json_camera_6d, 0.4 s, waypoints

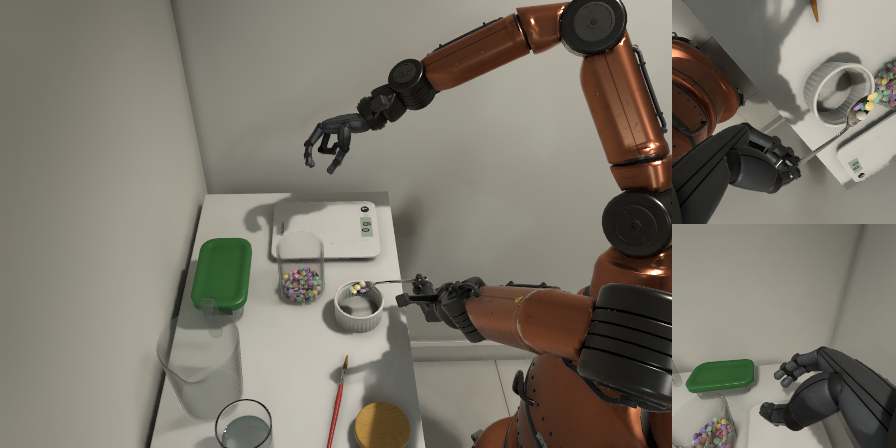R -27 -110 1071, -36 93 3, -86 -34 38, 30, tips 12 18 104, 20 60 105, 5 61 105, -8 34 55. L 147 102 1022, -25 -56 79, -13 -79 -59, 0, tips 12 -34 104, 20 -43 105, 4 -44 105, -8 -36 47. Camera 851, 0 -74 -68
{"right": {"position": [-0.027, -0.110, 1.071], "rotation": [-0.361, -0.112, -0.926, -0.861, -0.342, 0.377], "gripper": 0.030, "thumb": [0.012, 0.018, 0.104], "index": [0.020, 0.060, 0.105], "middle": [0.005, 0.061, 0.105], "ring": [-0.008, 0.034, 0.055]}, "left": {"position": [0.147, 0.102, 1.022], "rotation": [-0.961, 0.248, -0.126, -0.127, -0.794, -0.595], "gripper": 0.000, "thumb": [0.012, -0.034, 0.104], "index": [0.020, -0.043, 0.105], "middle": [0.004, -0.044, 0.105], "ring": [-0.008, -0.036, 0.047]}}

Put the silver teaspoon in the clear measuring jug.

{"right": {"position": [-0.027, -0.110, 1.071], "rotation": [-0.361, -0.112, -0.926, -0.861, -0.342, 0.377], "gripper": 0.030, "thumb": [0.012, 0.018, 0.105], "index": [0.020, 0.060, 0.105], "middle": [0.005, 0.061, 0.105], "ring": [-0.008, 0.034, 0.055]}, "left": {"position": [0.135, 0.083, 1.002], "rotation": [-0.808, 0.562, 0.178, -0.549, -0.605, -0.577], "gripper": 0.000, "thumb": [0.014, -0.049, 0.098], "index": [0.017, -0.033, 0.100], "middle": [0.005, -0.037, 0.102], "ring": [-0.008, -0.036, 0.047]}}
